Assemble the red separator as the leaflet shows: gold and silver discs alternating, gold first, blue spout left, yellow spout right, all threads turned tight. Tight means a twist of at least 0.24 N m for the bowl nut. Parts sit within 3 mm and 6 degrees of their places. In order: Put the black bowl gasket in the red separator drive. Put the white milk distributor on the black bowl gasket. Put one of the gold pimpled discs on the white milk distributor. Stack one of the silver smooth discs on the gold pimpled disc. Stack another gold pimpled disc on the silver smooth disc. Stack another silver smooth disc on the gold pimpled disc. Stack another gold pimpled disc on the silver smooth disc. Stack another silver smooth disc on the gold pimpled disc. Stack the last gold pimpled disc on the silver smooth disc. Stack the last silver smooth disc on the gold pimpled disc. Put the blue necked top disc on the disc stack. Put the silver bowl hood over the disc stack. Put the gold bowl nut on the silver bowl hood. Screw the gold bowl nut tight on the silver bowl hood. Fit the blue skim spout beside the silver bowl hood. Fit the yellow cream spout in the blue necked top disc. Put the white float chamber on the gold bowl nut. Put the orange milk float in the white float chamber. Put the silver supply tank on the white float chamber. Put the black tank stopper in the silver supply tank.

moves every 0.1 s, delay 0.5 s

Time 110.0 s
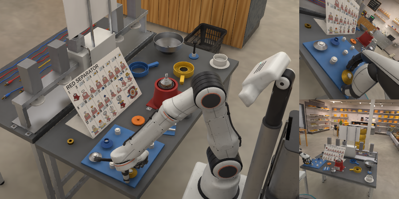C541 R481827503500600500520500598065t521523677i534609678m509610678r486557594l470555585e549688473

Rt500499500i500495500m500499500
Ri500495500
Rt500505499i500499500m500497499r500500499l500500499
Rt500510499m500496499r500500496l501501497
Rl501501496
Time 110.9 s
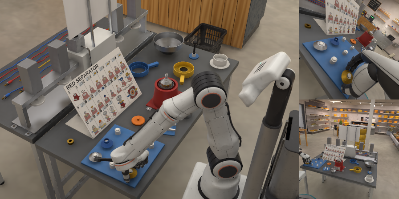C541 R481827503500600500520500598055t521526677i534601678m509604678r486557594l470555585e549688474

R501494501t501508499r500501496l500501497
R501483502
R503473509r500501497l500501497
R507468520500502500500
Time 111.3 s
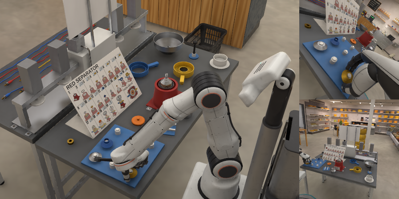C541 R481827503500600500520500598053t521528677i534602678m509604678r486557589l470557580e549688473

R511469531500503500500
R514472539500504500500r499502499
R515475544501504499500
R516477546501504499500
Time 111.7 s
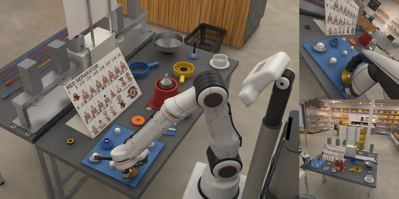C541 R482824503500600500520500598053t522528677i534602678m509603678r486557584l470558576e552687474

R516479546501504500500
R516480546502505500500
R516481547502505499500
R516483547501504499500
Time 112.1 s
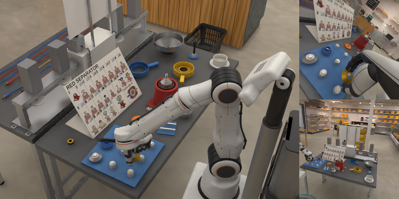C541 R486811515499600499524501597053t522528677i534602678m509603678r486558582l469559574e564685476

R516483547502504499500
R517483547502505499500
R516483547502505500500
R516484547502505500500
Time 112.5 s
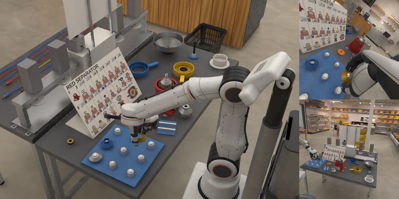C541 R492801535499600499530502595053t522528677i534602678m509603678r485560582l469559574e571684476

R516484548502504499500
R516484548502504499500
R516485547501505499500
R516485547501505499500
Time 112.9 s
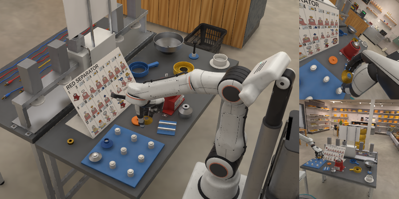C541 R499794555500600498536502593053t522528677i534602678m509603678r485560582l469559574e571684477

R516486548502504500500
R517486547502504500500
R517487548502505499500
R516489548502505499500
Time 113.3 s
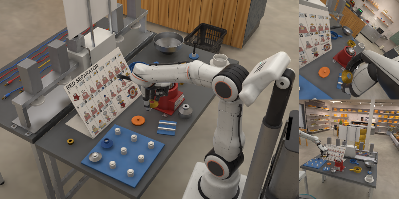C541 R506787576500600499541501591053t522528677i534602678m509603678r485560582l469559574e567685481

R516493548501504500500
R516498548501504500500
R515503543502504500500
R512508534502503500500
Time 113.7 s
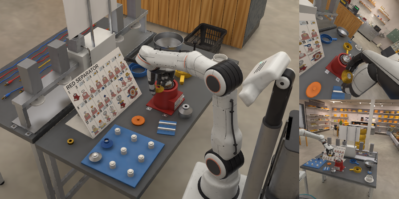C541 R512780597500600498547502588053t522528677i534602678m509603678r485560582l469559574e562686489

R507508521502502500500
R503504509
hold
hold
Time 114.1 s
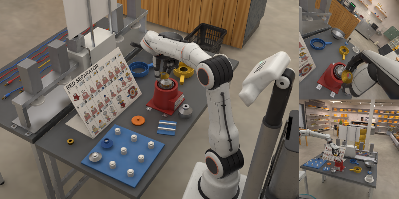C541 R519777618500600498553502585053t522528677i534602678m509603678r485560582l469559574e557690502

hold
R500500499
hold
hold
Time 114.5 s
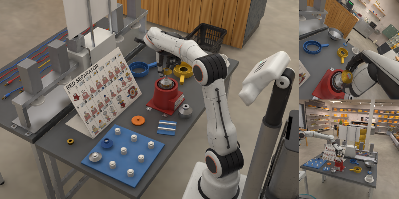C541 R523779629500600499556501583053t522528677i534602678m509603678r485560582l469559574e555693510

hold
hold
hold
R500499498
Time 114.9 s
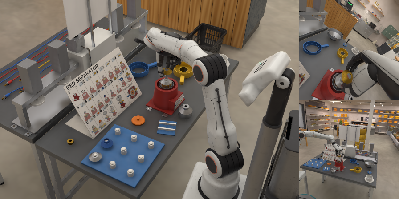C541 R523779629500600500556500583053t522528677i534602678m509603678r485560582l469559574e555693509

hold
R500498498
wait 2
R501509500
R502519501
R502525501
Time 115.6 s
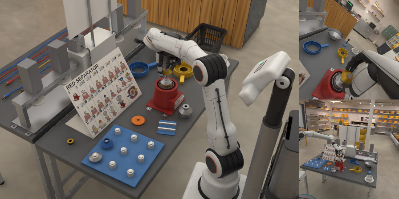C541 R523780628500600500556500583053t522528677i534602678m509603678r485560582l469559574e555693509

R501523500
R500520499
R500515499
R501510499
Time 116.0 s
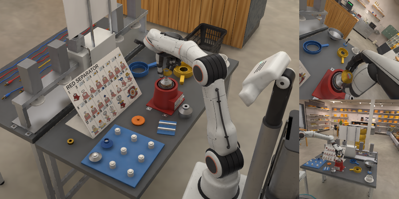C541 R523782628500600500556500583053t522528677i534602678m509603678r485560582l469559574e555693509

R501506499
R501503499
R500501499
hold
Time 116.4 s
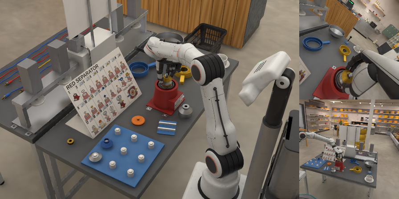C541 R523792629500600500556500583053t522528677i534602678m509603678r485560582l469559574e553695512

hold
hold
hold
hold
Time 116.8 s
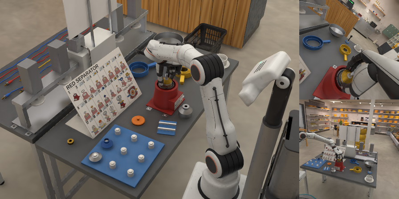C541 R523795629500600500556500583053t522528677i534602678m509603678r485560582l469559574e553695513

Rt500504499i499499500m500498499
Rt500499500i500499500m500499500
Ri500501500m500501500
Rt500499500i500502500m500502500
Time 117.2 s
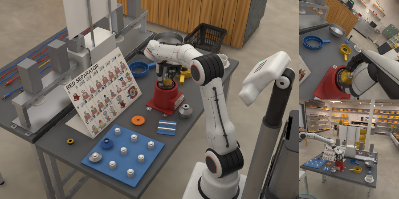C541 R523795629500600500556500583053t522528677i534602678m509603678r485560582l469559574e553695513

Rt500498500i500503500m500503500
Rt500497500i500503500m500503500
Rt500496500i500506500m500505500r500498503l500499502
Rr501496505l500500505
Rt500499500m500502500r500498509l500499505
